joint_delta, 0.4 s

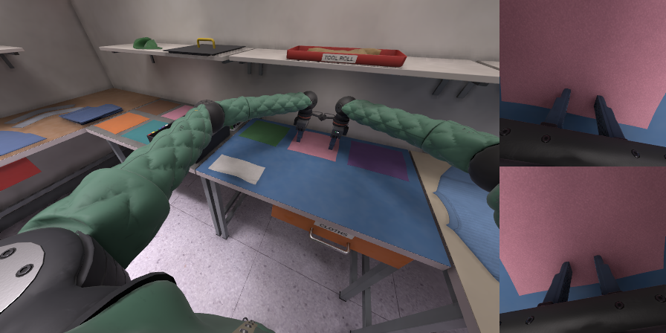R joints 89 17 -95 60 91 -84 -45, 997 -58 773, 0 0 -100, 100 -4 0, 35. L joints 86 21 -90 61 87 -87 -52, 1004 112 773, 0 0 -100, -100 4 0, 38. Torso joints 505. Base. Camera 142 35 1272, 69 31 -66, 41 -91 0

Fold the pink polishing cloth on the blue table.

R498499499498500501499496 L498500500499499502500493 B500500500
